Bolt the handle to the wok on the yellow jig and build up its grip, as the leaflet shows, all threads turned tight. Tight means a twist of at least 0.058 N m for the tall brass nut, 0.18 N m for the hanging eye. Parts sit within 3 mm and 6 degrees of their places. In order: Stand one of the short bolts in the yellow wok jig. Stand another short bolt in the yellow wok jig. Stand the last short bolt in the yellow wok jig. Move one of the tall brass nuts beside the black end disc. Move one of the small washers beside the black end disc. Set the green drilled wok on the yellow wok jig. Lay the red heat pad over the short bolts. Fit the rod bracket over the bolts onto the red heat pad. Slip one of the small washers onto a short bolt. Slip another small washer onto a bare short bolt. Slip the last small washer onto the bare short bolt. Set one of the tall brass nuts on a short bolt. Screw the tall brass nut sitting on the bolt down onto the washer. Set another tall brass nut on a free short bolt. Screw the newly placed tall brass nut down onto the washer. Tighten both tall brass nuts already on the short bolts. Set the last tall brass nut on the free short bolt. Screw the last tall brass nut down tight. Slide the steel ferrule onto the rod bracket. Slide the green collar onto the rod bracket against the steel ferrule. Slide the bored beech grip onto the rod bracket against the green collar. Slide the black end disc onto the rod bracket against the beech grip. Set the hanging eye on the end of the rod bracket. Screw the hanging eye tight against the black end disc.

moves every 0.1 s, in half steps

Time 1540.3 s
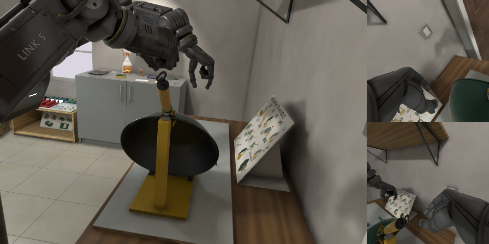C519 R489522393512572568596474510004t513527604i513549605m505536563r492533555l482532550e429541306 L516544459508600498407508536015t513480605i513441605m505463562r492466556l482467550e440494522

R486524555513490508500t500502499i500498499m500500499 L541546590488474467500e474602563
R492516532t500501500i500501500m500500499 L533536574491478472500e477578544
L524526554494484480500e484554527
L513514530497490488500
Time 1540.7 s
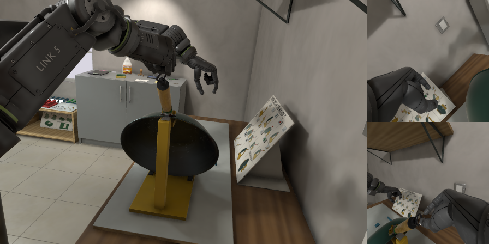C519 R488524399509570571596476512003t513528604i513549605m505536562r491534556l482533550e432544310 L522550471522597495406523524015t513480605i513441605m505463562r492466556l482467550e435509531

R498500497
hold
hold
hold
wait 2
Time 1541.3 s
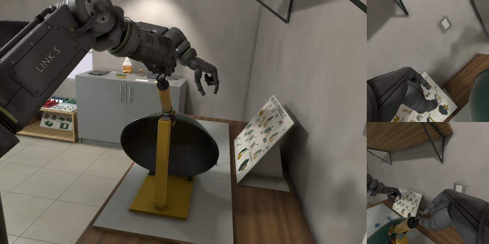C519 R488524398509569571596476512003t513528604i513550605m505536562r491534556l482533550e432544310 L523551472525597494406526522015t513480605i513441605m505463562r492466556l482467550e435511532

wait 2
R498498497 L497498495
hold
L497498495
R496500498 L498498497
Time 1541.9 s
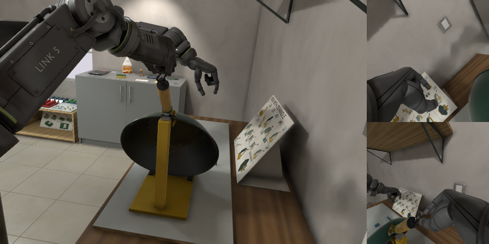C519 R488524398509569571596476512003t513528604i513550605m505536562r491534556l482533550e432544310 L523551472525597494406526522015t513480605i513441605m505463562r492466556l482467550e435510532

hold
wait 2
R497502502499492491500
R498504504498480479500
R498504504494456456500
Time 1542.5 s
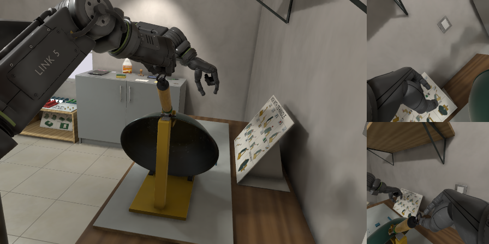C519 R488525398509570571595472516003t513528604i513550605m505536562r491534556l482533550e431545309 L523551472525597494406526522015t513480605i513441605m505463562r492466556l482467550e435510532

R497502502492434433500
R497500499491420417500
R499498498493414411500
R499498498494412408500
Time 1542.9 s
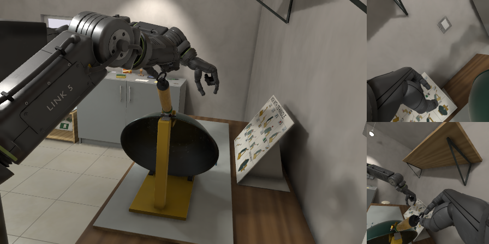C519 R487525399508570571561441553003t513528604i513550605m505536562r491534556l482533550e429552310 L523551471525597494406526522015t513480605i513441605m505463562r492466556l482467550e435510532

R499498498493410406500
R496498501492410405500e558512577
R496496501492414412500e558470555
R494496502494438437500
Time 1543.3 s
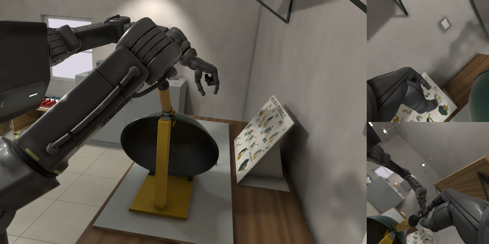C519 R488525399508570571500428570003t513528604i513550605m505536562r491534556l482533550e437555322 L523551471525597494406526522015t513480605i513441605m505463562r492466556l482467550e435510532

R494496499e522470512
R496498498498488487500e509484503
hold
hold
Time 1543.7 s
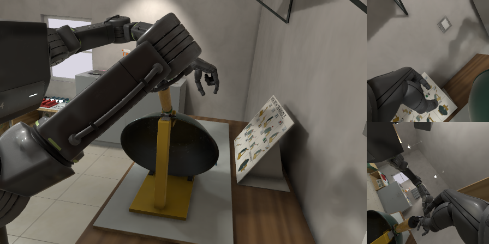C519 R487525399508569572471433568003t513528604i513550605m505536562r491534556l482533550e440551323 L523551471525597494406526522015t513480605i513441605m505463562r492466556l482467550e435510532

hold
R498510511e500500500
R499520520501506504500e496504498
R498518518503530529500e479508476
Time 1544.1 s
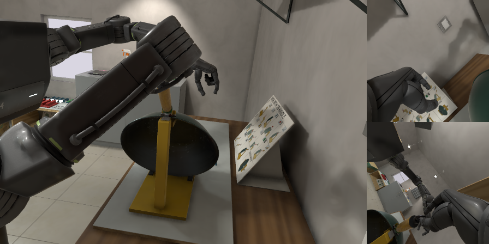C519 R488526400508570571471433569003t513528604i513550605m505536562r491534556l482533550e440551323 L523551472525597494406526522015t513480605i513441605m505463562r492466556l482467550e435510532

R499512510505558559500e457506447
R498504501510580580500e442488423
R496500498513588588500
R495498496513588588500
